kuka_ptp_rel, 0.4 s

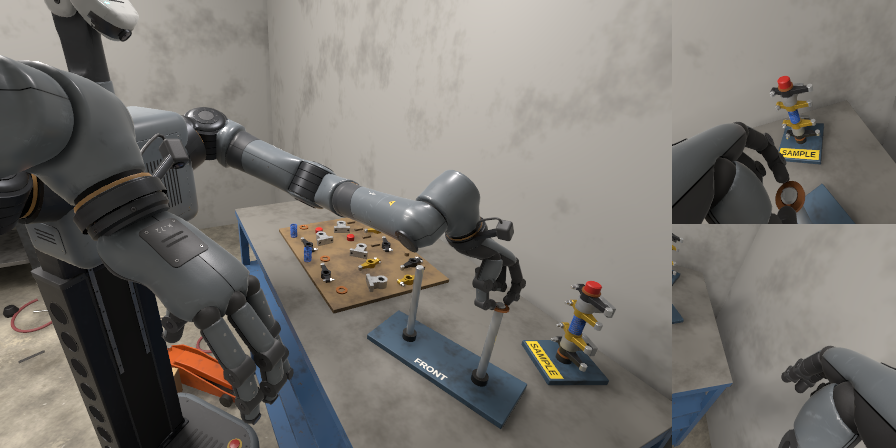R joints 58 88 -32 105 -98 79 -146, 548 -259 332, 0 0 -100, 100 0 0, 96, tips 17 -13 122, 29 106 123, 6 107 125, -18 107 121. L joints 68 21 -41 56 24 -89 103, 784 144 188, 22 -25 -94, -48 -87 12, 12, tips 18 -26 108, 26 -65 109, 6 -44 67, -13 -42 60. Torso joints 688. Base. Camera 743 -440 586, -38 81 -44, 90 44 3

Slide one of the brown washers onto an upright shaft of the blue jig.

L: PTP_REL {A1 -1.69, A2 -0.44, A3 -0.48, A4 -0.33, A5 -0.89, A6 1.71, A7 0.66}
L: GRIP(8.4)
